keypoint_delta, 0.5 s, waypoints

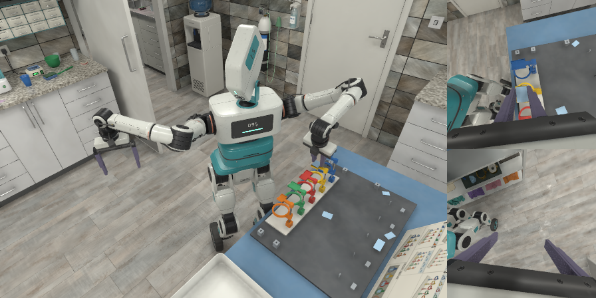R -478 844 909, 0 100 0, -96 0 -27, 128. L 385 898 965, 19 93 30, 71 8 -70, 30. Base. Camera 1079, -3 64 77, 100 5 0

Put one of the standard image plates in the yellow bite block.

R500500500 L491506497512490512526495498 B500500500
